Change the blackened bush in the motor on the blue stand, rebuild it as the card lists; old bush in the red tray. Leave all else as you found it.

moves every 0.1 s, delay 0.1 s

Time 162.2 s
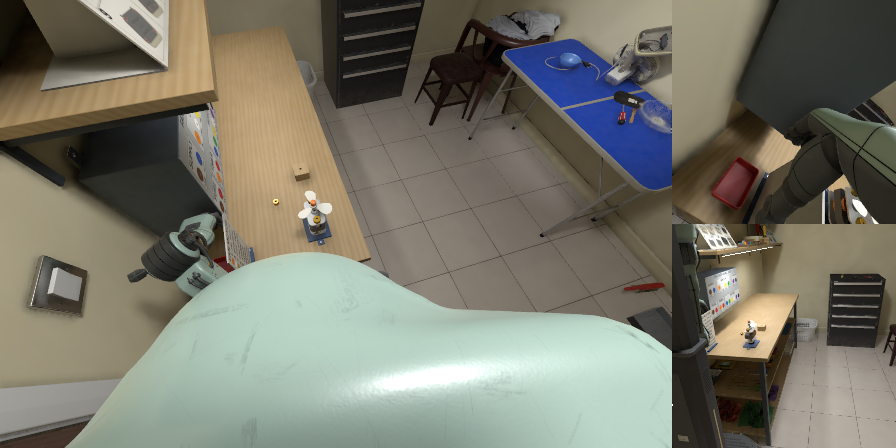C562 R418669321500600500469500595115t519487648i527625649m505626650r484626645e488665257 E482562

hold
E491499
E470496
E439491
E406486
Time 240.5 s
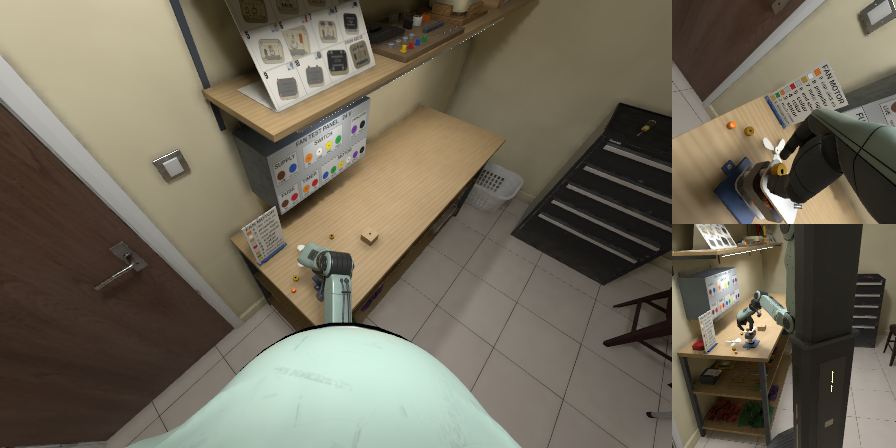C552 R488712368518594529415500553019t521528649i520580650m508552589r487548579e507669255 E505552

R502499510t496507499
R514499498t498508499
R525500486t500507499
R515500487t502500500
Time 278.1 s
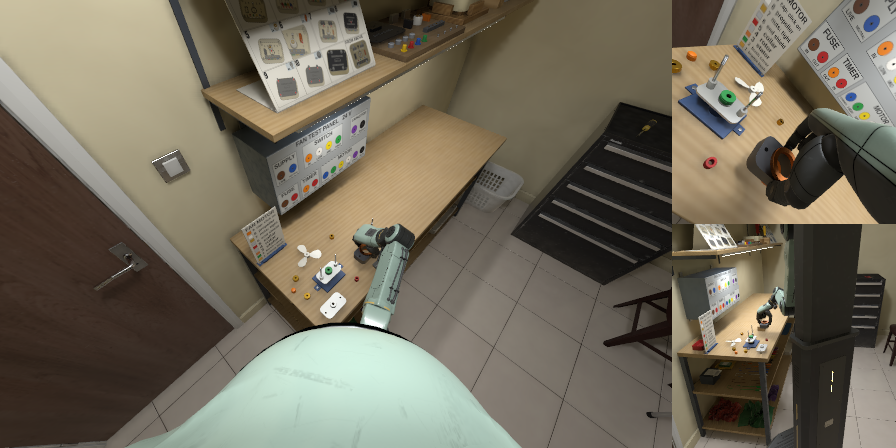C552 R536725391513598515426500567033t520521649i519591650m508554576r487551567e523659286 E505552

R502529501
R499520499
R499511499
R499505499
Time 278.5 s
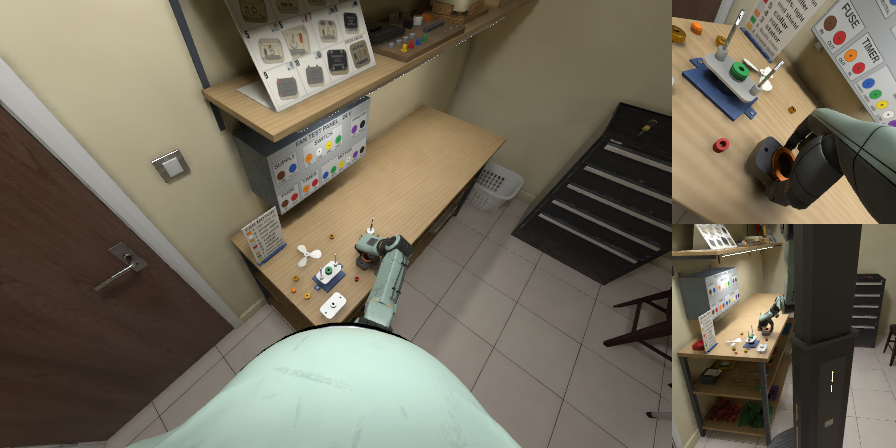C552 R537737391514598515426500567033t520521649i519592650m508554576r487551567e524658289 E505552

hold
hold
hold
R500498500500499500500t500521496i503478496
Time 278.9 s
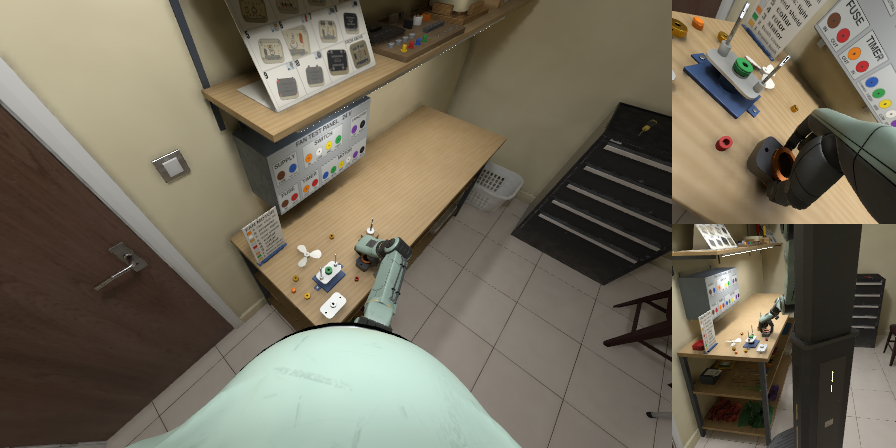C552 R537738391514598515426500567033t519521649i519592650m508554576r487551567e524658289 E505552

R500500500t500508499i501492499
Rt500499500i500501500
hold
hold
Rt500499500i500501500
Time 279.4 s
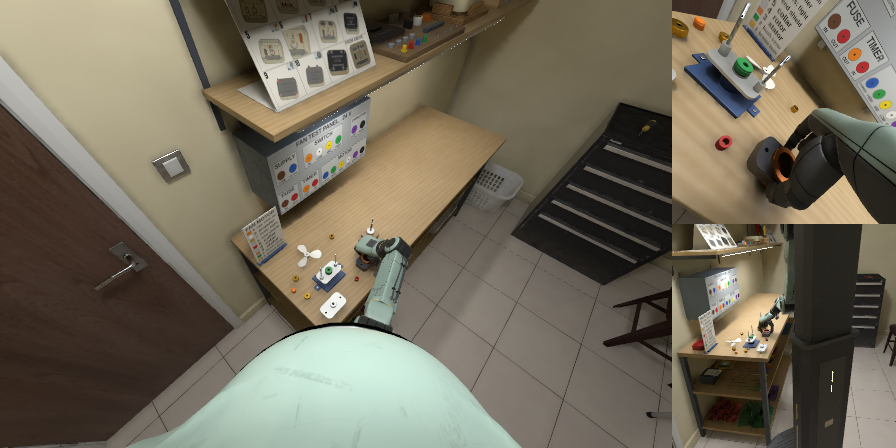C552 R537738392514598516425500566037t519519649i519594650m508554576r487551567e524658290 E505552

Rt500498500i500502500
R500498499t500493500i500506500m500499503r500499503
R500491499i500506500m500499507r500498507
R500483500t500496500i500503500m500500507r500497508
R500481500m500500507r500498508
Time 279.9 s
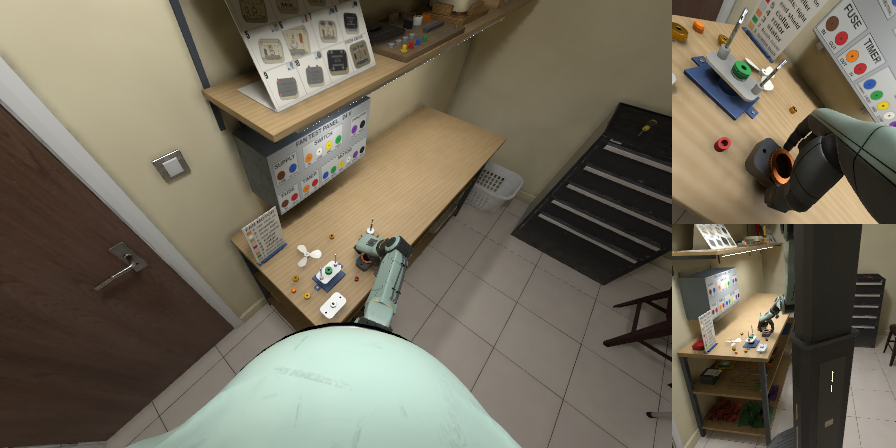C552 R537734392514598516425500566045t519512649i519600650m508553582r487549574e524659288 E505552

R500484500m500499506
R500491500t500501500m500499505r500500503
Rm500499504r500500502
Rm500500502
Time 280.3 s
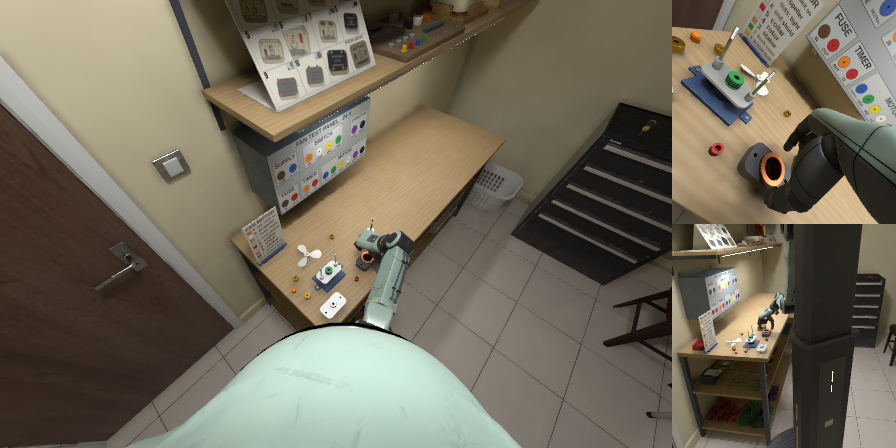C552 R537730392514598516425500566044t519513649i519600650m508552589r487548579e524659288 E505552

hold
R499498500t500502500i500498500
R498490499t500505500i500495500
R496481498t500508500i500492500
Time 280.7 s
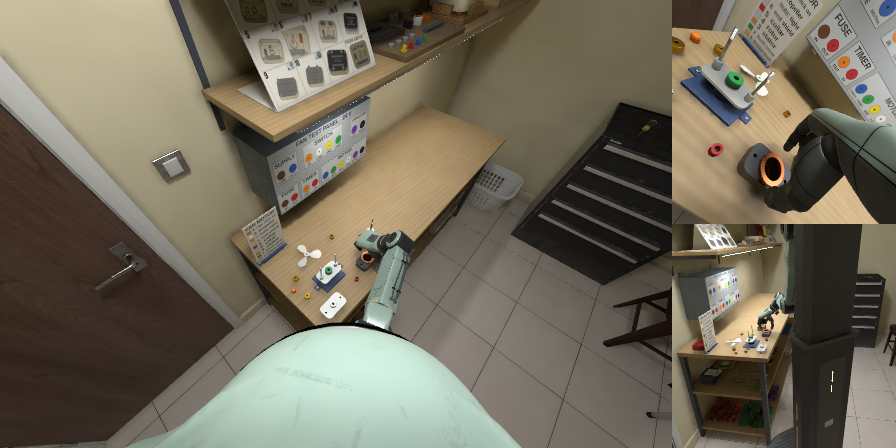C552 R537728391514598516425500566041t519515649i519597650m508552589r487548580e523659287 E505552

R487471494t500510500i500490500
R478465490500500501500t500501500i500497500
R470467487t501506499i501493499m500500499r500500499
R463472485500500501500t500499500i500498500m499500500r500501500
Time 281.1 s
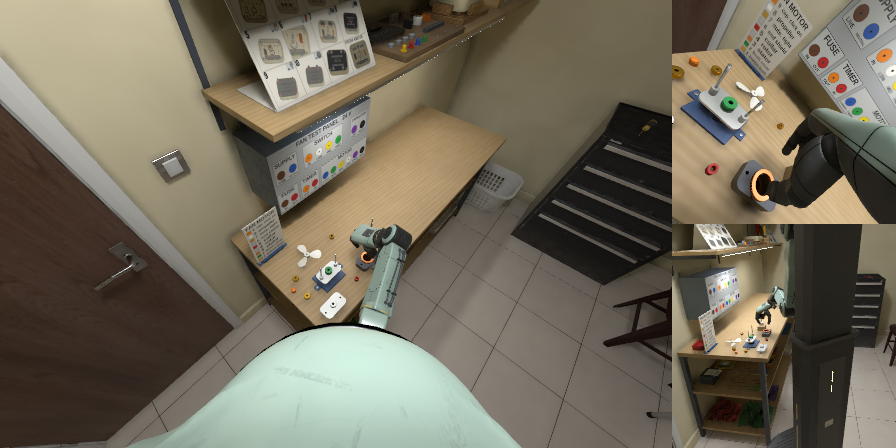C552 R528714387513598516425499566030t519522649i519589650m508552589r487548580e519662281 E505552

R459478483t500503500i500495500r500501500
R457484481501500501500t500503500m500500501r500500501
R456490481t500505500
R457494481t501507499i501493499m500500499r500500499
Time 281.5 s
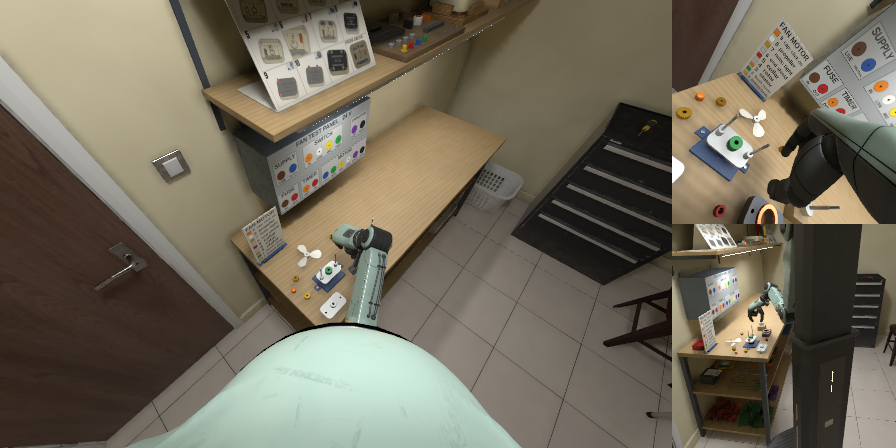C552 R509706379513598517426498567024t520526649i520585650m508552589r487549580e512666270 E505552

R464502484500499502500t501516497i502484497m500500497r500500496
R473511488t500499500i499500500m500500501r500499500
R486523494500500501500t499496501i499506501r500500501
R496532499r500500502
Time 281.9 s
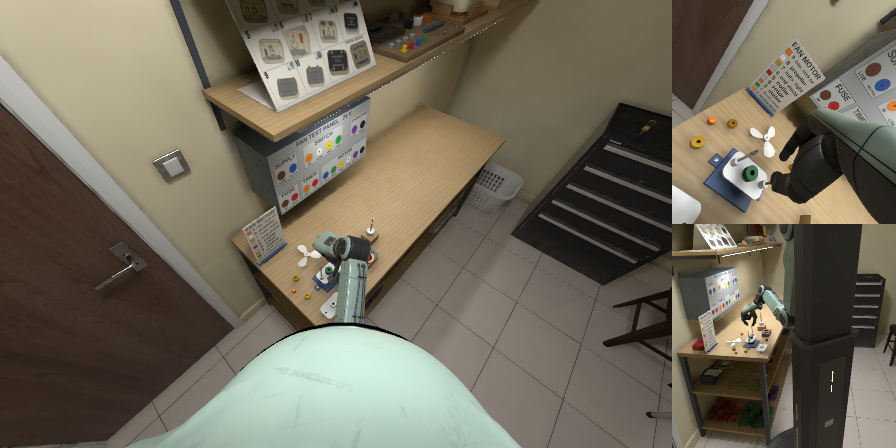C552 R497711374512598518425497566017t520530648i520581649m508552589r487548579e509668263 E505552

R500538500
R500537500t500499500
R501529499
R500519499
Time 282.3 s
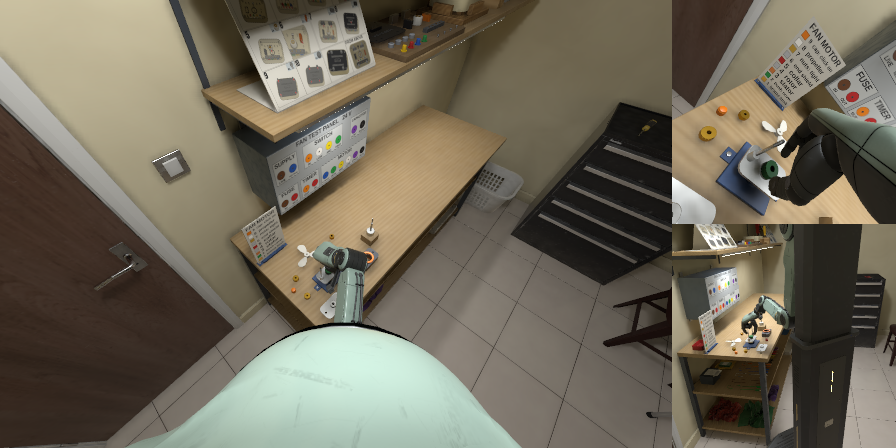C552 R497726374511598517425497566021t519528648i520584650m508552590r487548580e509668262 E505552

R500509500
hold
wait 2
Rt500501500i500499500
Rt500505500i500496500
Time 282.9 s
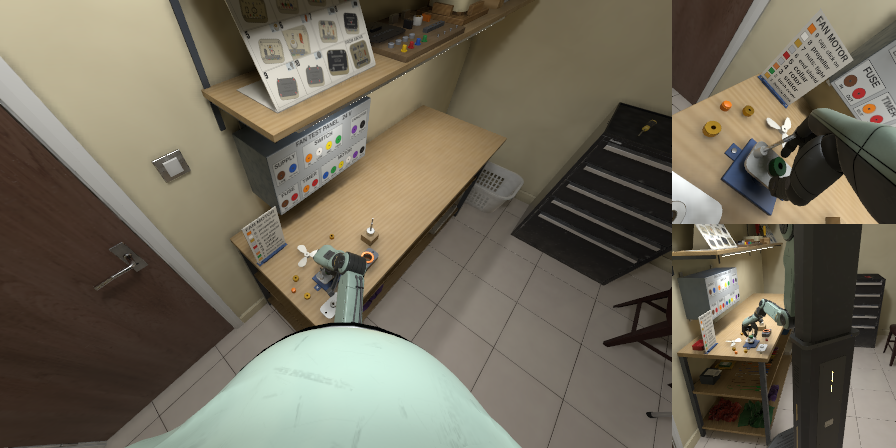C552 R497729374511598518425497566021t519528648i520584650m508552590r487548580e509668262 E505552

hold
Rt500504500i500496500
Rt500503500i500496500
Rt500503500i501496500
Rt500499500i500499500
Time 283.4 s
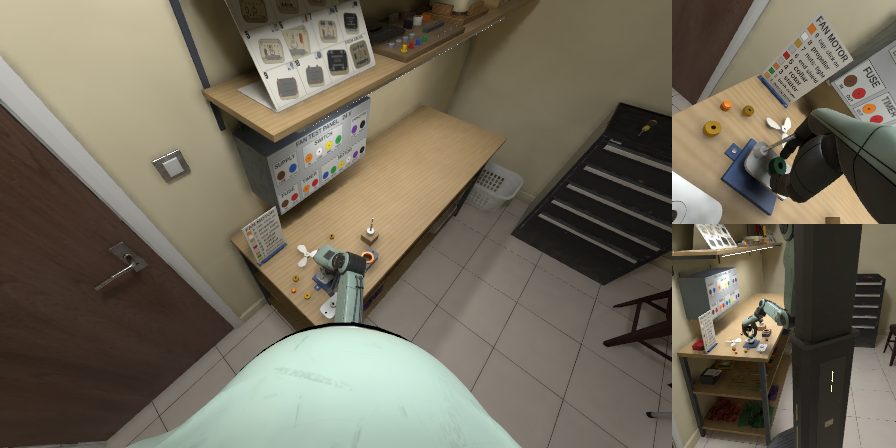C552 R497729374511598518425497566014t520533649i520580650m508552590r487548580e508668262 E505552

Rt500503499i500496499m500500499r500500499
Rt501507498i501493498m500500496r500500497
Rt501510498i501491498r500500496
R500499500i501491498m500500496
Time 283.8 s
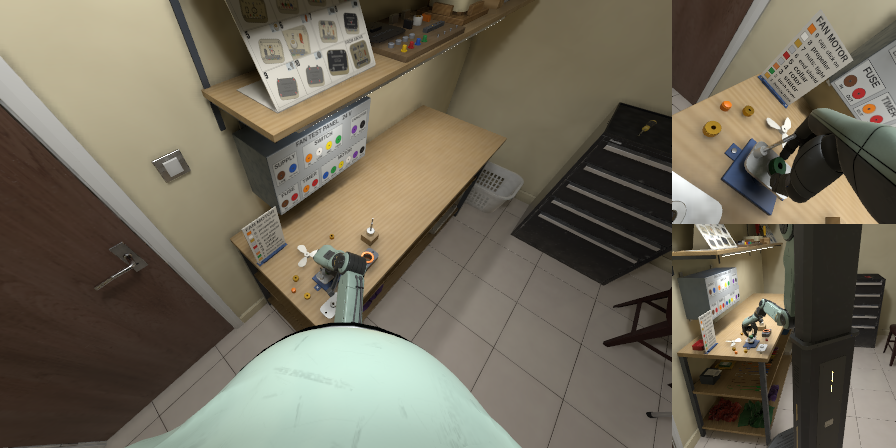C552 R497729374511598518425497566012t520534648i521578650m508552588r487548578e508668262 E505552

R500490500t501509498i501491498m500500496r500500497
R500479500t501506499i501494499m500500496r500500497
R500471500t500504499i500497499m500500496r500500497
R500468500m500500496r500501497
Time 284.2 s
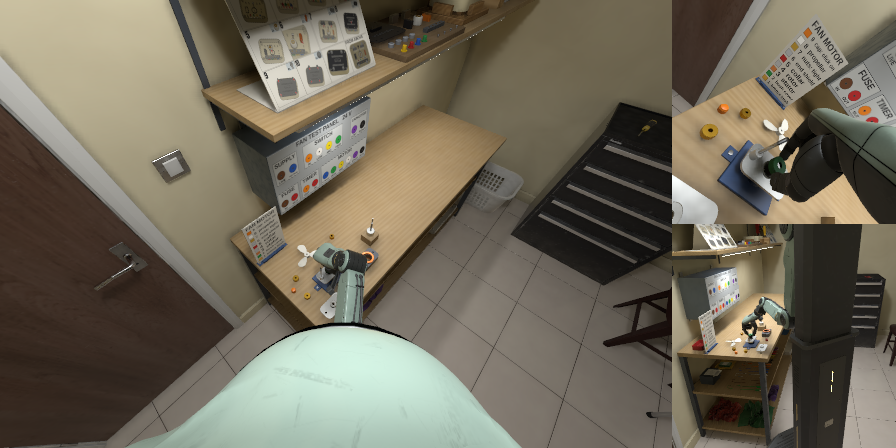C552 R497722374511598518425497566012t520534648i521578650m508552583r487548573e508668262 E505552

R500466500i500495499
R502469499t501506499i501494499m500501498r500501498
R510480494t501507499i501493499m500501498r500501498
R520494488t501508498i501492498m500501498r500501498
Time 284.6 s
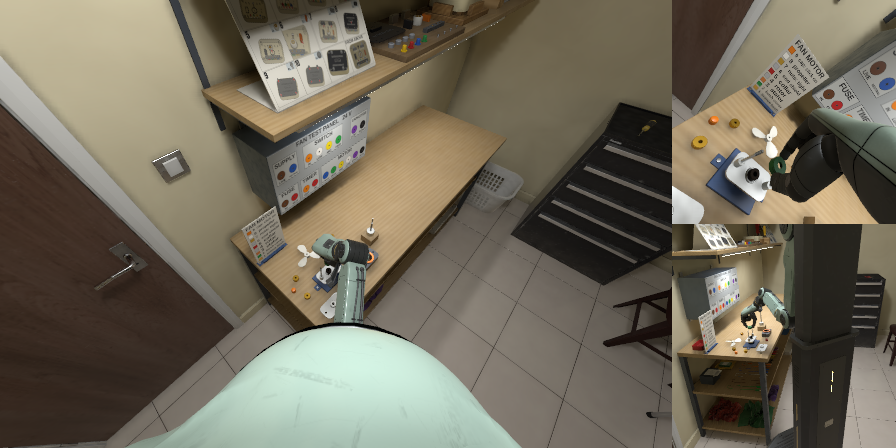C552 R498708373511598518425496566012t520534648i520578650m508553579r487550571e509668262 E505552

R528511482t501509498i502490498m500501498r500501498
R533525480t500507498i501492498m500501498r500501498
R532536481t500503499i500495499m500500499
R527541484500501500500t500504499m500499501r500500501
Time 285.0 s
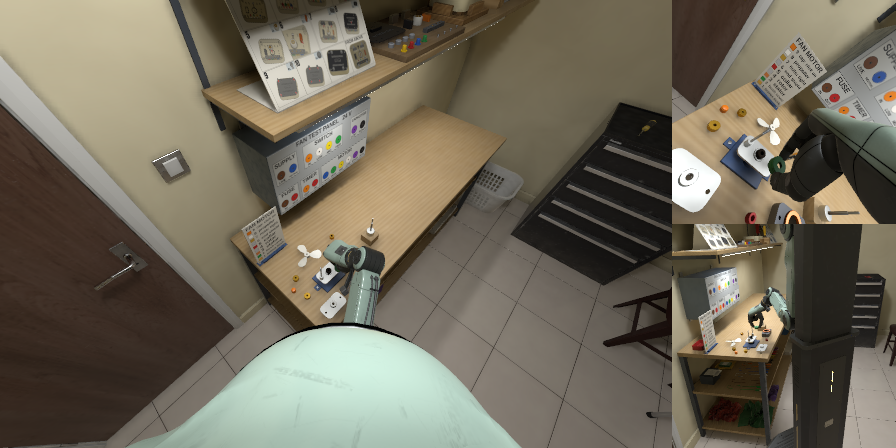C552 R511715366511598518425496566012t520535648i521578650m508554576r487551568e509669256 E505552

R519545488i501496499m500499502
R512545492t501506499i501495499
R506537496t501507498i501493498m500501500
R502527498t501508498i501492498m500501499r500501499
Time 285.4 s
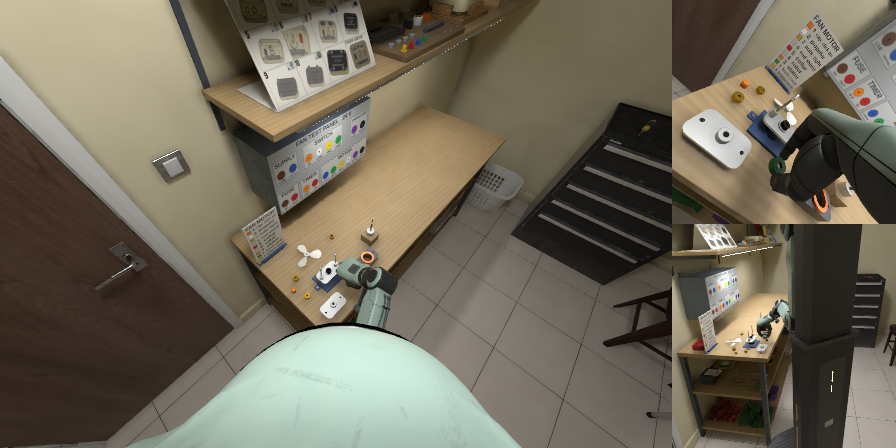C552 R519735361510598517426496567012t520534648i521578650m508553578r487551569e510669254 E505552

R501518500t501509498i501491498m500501498
R500510500t501508498i501493498
R500504500t501506499i501494498r500500499
Rt501503500i501497499m500499500
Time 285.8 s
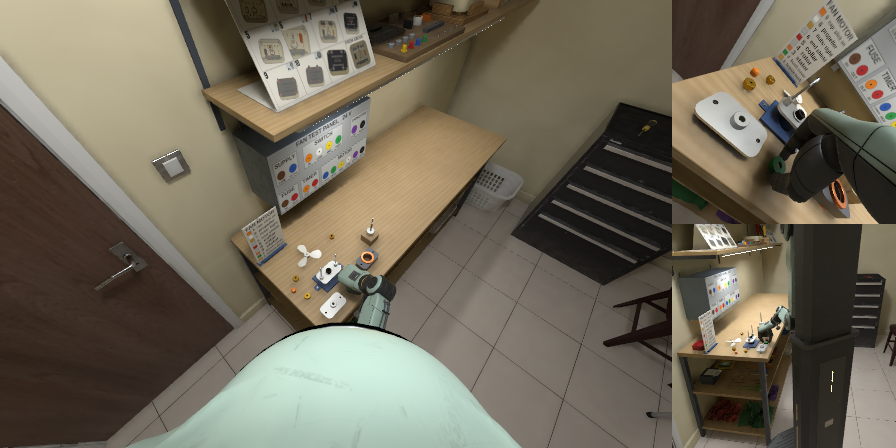C552 R519742361511598518426496567012t520535648i521578650m508554576r487552568e510669255 E505552

Ri500497499m500499502r500499501
Rr500499502
Rt500503499
R500500500500499500500t500501500i500499500m500500499r500500499
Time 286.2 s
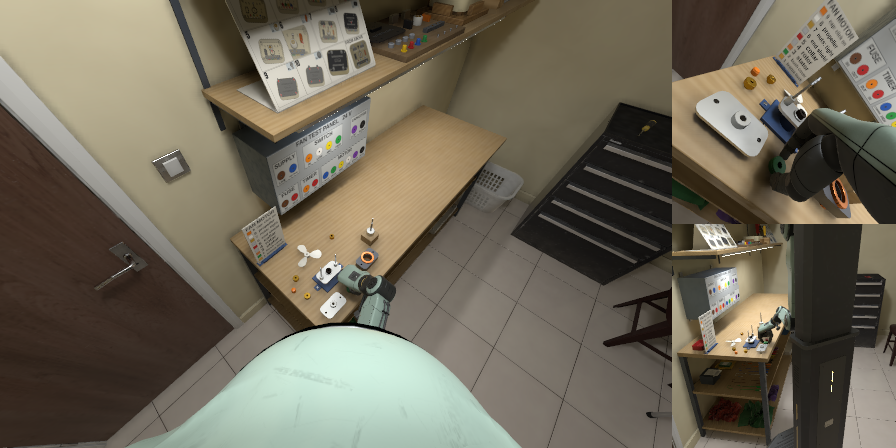C552 R519742361511598518426496567013t520534649i520578650m508553578r487551569e510669255 E505552

Rt500499500i501500500r500501498
Ri500501500
Rt500499500
Rt500499500i500501500
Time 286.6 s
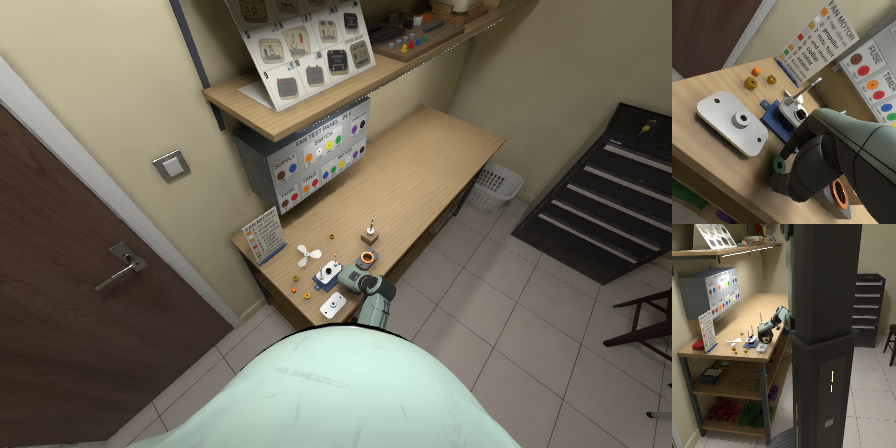C552 R519742361511598518425496566015t520533649i521580650m508553577r487552568e510669255 E505552

Rt500496500i500503500
Rt501495500i500503500
R500498500t501495500
R500489500
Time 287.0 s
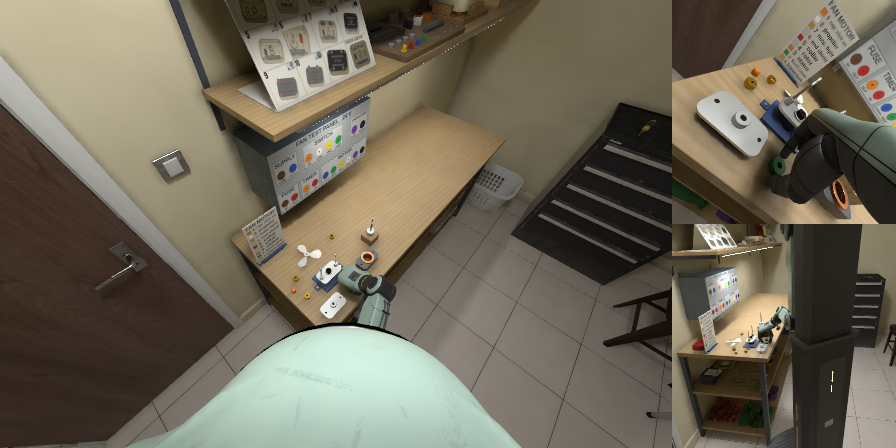C552 R519742361511598518425496566020t520529649i521583650m508553577r487552567e510669255 E505552

R499477500t500499500m500499505r500498504
R495464503t499500500i499501500m500500507r500499506
R490455506m500500507r500499506
R483453510i499501500m500500507r500499507
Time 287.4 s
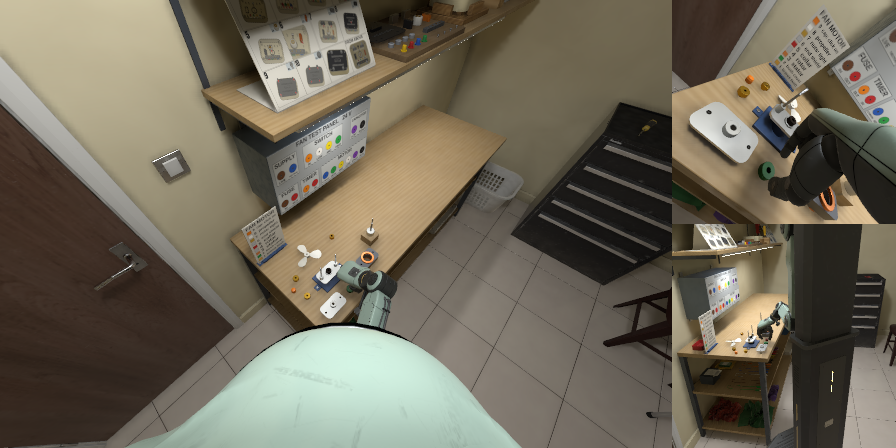C552 R517729362511598518425496566022t520527649i520583650m508553582r487550572e509669254 E505552

R477456515i500501500m500500503r500499506
R471461519m500500503r500499505
R467468520501500501500m499500503
R469481519
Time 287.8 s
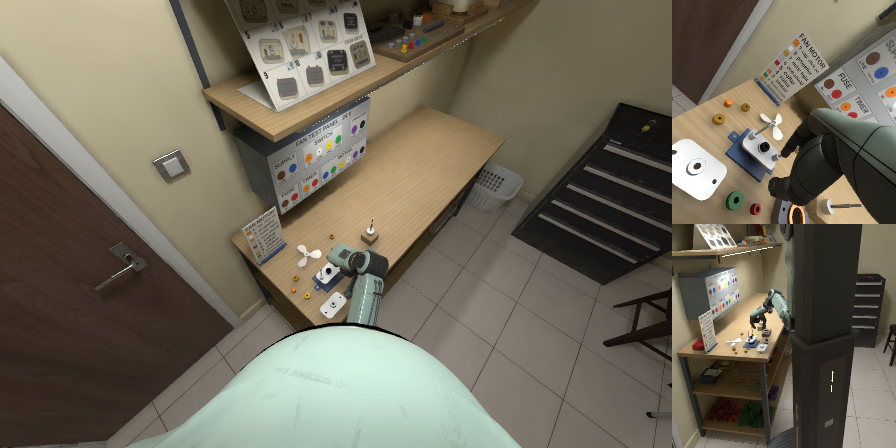C552 R506711368511598518425496566022t519527649i520585650m508552587r487549579e509668259 E505552

R475496516
R485516509
R496532503
R500540499
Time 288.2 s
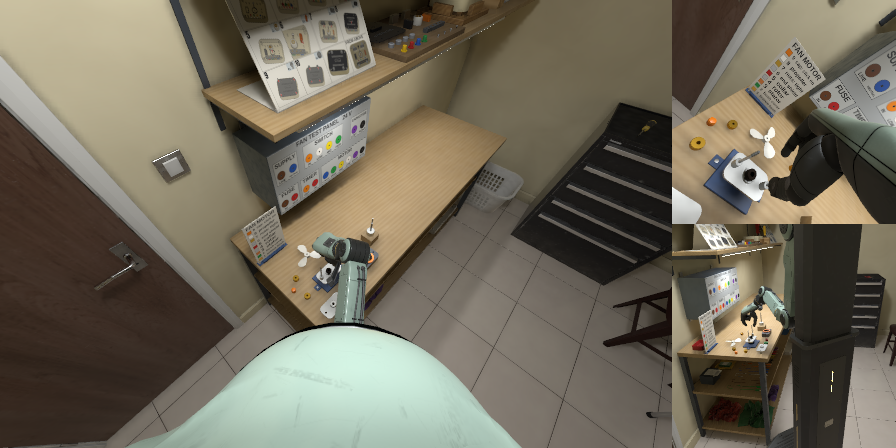C552 R497713374511598518425496566022t519527649i520585650m508552589r487549580e509668262 E505552

R501541499
R501533499
R500522499
R500511500
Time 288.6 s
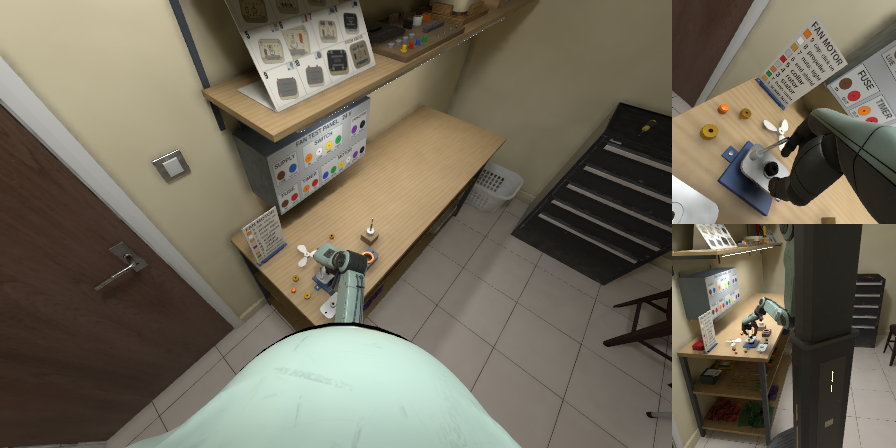C552 R497728374510598518425495566022t519527649i520585650m508552589r487549580e509668261 E505552

R500504500
hold
hold
Rt500502500i500499500
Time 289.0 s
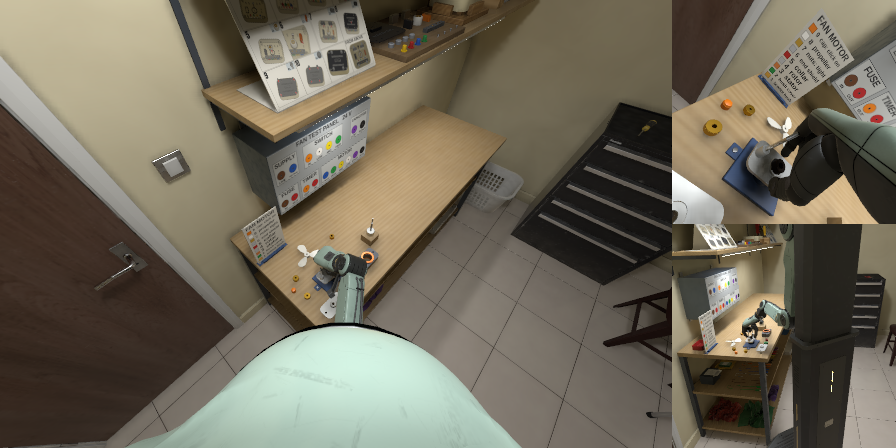C552 R497730374510598519425495566022t519527649i520585650m508552589r487549580e508668261 E505552

Rt500505500i500496500
hold
Rt500504500i500496500
Rt500504500i500495500
hold
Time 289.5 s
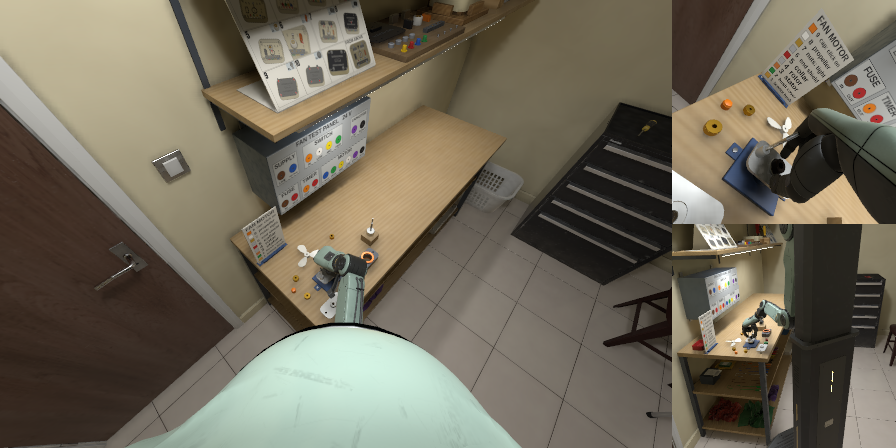C552 R497730374510598519425495566015t520533649i520581650m508552589r487549580e509668261 E505552

Rt500504500i500495500
Rt500503500i501495500
Rt500503500i501495500
Rt500504500i501495500
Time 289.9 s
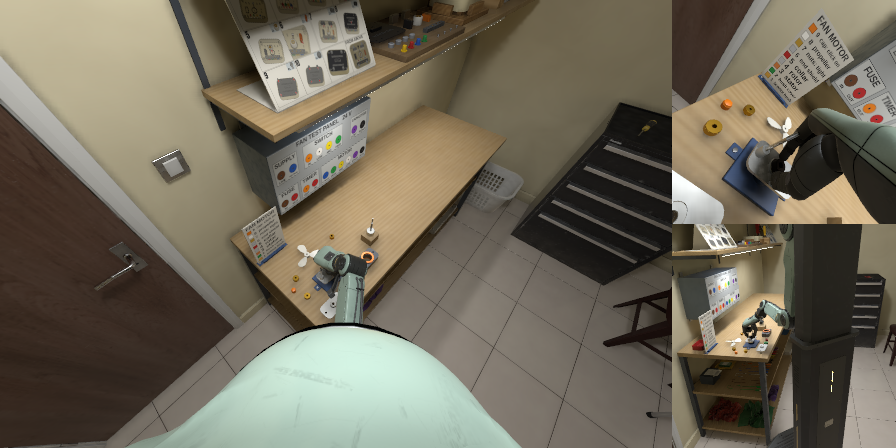C552 R497730374510598519425495566008t520537649i521576650m508552589r487549580e509668261 E505552

Rt500502499i500497499
Rt500506498i500494498m500500498r500500498
Rt501510497i501490497m501500496r500500496
Rt501511497
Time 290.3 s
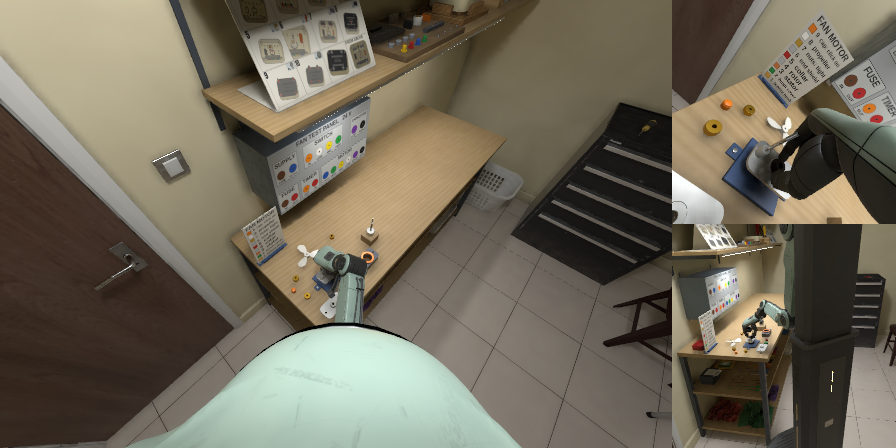C552 R497730374510598519425495566007t519537648i521574650m508552588r487549579e509668261 E505552

R500498500i502489497m500500496r500500496
R500489499m500500496r500500497
R500479499m500500496r500500497
R500471500m500500496r500501497
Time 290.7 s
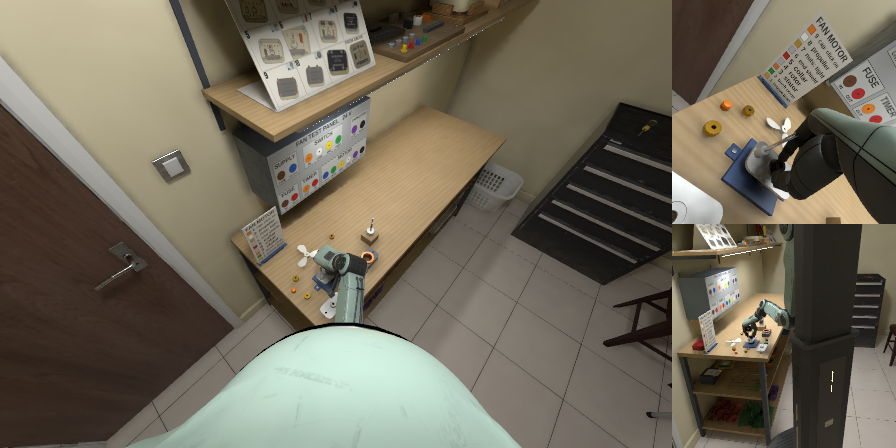C552 R497727373510598519425495566006t519538648i521573650m508553583r487549574e508668261 E505552

R500467501t502509498i501492498m500500496r500501497
R500465501t502508498i501493498m500500496r500501497
R498466500500500500500t502509498i501491498m500500497r500501497
R487469498503502499500t501510497i501490497m500501497
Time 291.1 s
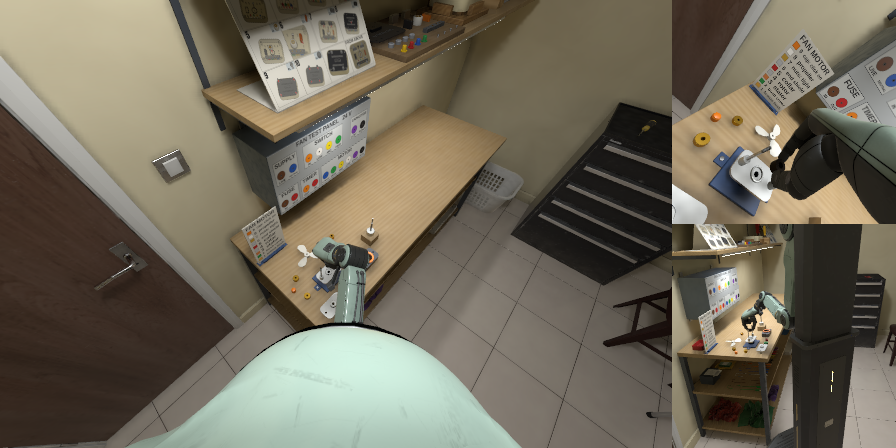C552 R497712374510598519425495566006t520538648i521574650m508553578r487550570e508668262 E505552

R473474495506504498500t501511497r500501498
R460485492508505498500m500501499
R453496491510506497500
R453502490510506497500
